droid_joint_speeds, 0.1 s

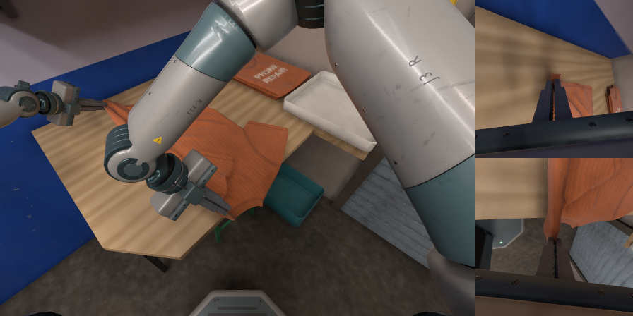R joints 117 -16 -115 113 -66 80 71, 361 36 886, 8 -49 -87, 67 -62 41, 3. L joints 73 68 -83 84 86 -27 -107, 781 507 876, 77 -23 -60, 47 -43 77, 4. Torso joints 629. Base. Head 0 50. Camera 132 4 1349, 64 0 -77, 0 -100 0

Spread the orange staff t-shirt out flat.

[-0.02, 0.01, 0.03, 0.01, -0.01, 0.03, 0.03, 0.97, 0.00, 0.01, 0.00, 0.01, 0.00, 0.00, 0.00, 0.98, -0.002, 0.000, 0.000, 0.00, 0.00, 0.00]
